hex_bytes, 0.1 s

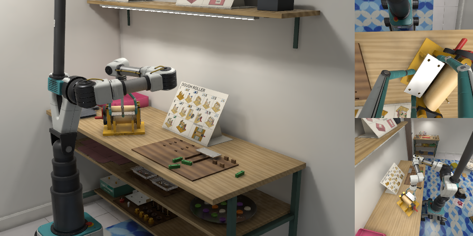R -312 741 2456, -1 100 9, -10 -9 99, 96, tips 0 -1 197, 70 39 200, -72 40 200. Base. Camera 1663, 0 29 96, 100 1 0

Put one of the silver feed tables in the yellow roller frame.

800800800800800800885800800800800800800800800800800800800
